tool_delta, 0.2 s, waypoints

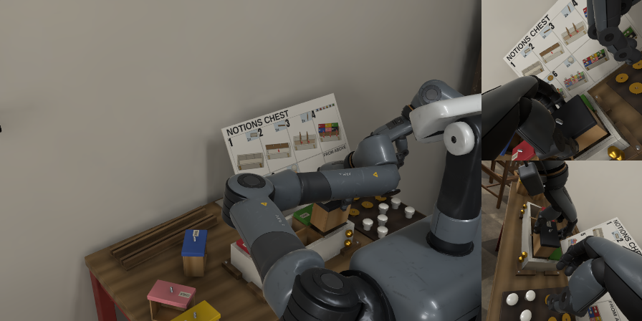R 371 728 1225, -2 100 -1, -100 -2 -7, 43, tips 17 17 124, 26 77 125, 6 77 124, -13 40 67. L 231 774 1153, -9 100 3, 61 8 -79, 52, tips 17 -9 124, 26 -78 125, 6 -78 124, -13 -42 58. Base. Camera 936, 0 50 87, 100 0 0

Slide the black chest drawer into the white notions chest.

R501500499501499501499t500499500i500500500m500499500r500500499 L500500505500500499486t501494499i500503500m500504499r500501501 B500500500
